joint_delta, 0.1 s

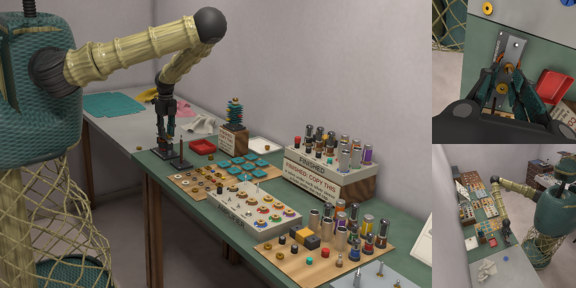R joints 115 33 47 130 90 56 -1, 530 -91 112, 0 0 -100, 100 -1 0, 29. Torso joints 698. Base. Camera -320 -1737 819, 52 77 -38, 83 -55 2

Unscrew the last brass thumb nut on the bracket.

R500506499489510499480500 B500500500
